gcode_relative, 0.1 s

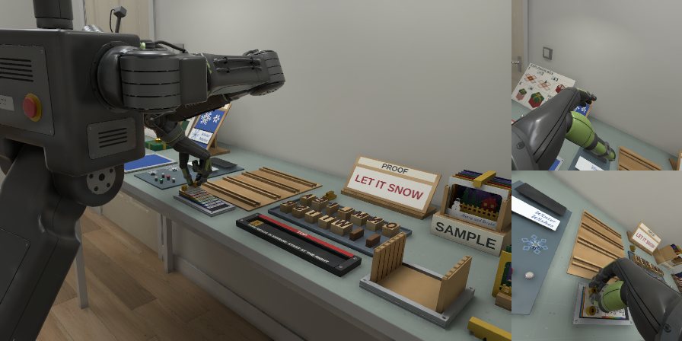R 372 -40 866, 0 -1 -100, 83 -55 0, 6, tips 13 35 124, 24 56 126, 6 57 125, -10 40 60, -21 40 54. L 495 152 1175, 51 -69 -51, -86 -43 -26, 96, tips 15 12 123, 21 -106 124, 4 -106 125, -13 -107 122, -28 -104 102. Base. Camera -461 -714 1229, 83 48 -30, 51 -86 4

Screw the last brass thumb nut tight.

T1 G91 G1 X0.0 Y0.0 Z0.0 A0.0 B0.2 C-11.6 S0.0
T1 M100 (thumb) 0.7 1.0 -1.0
T1 M100 (index) -0.3 -1.0 -0.7
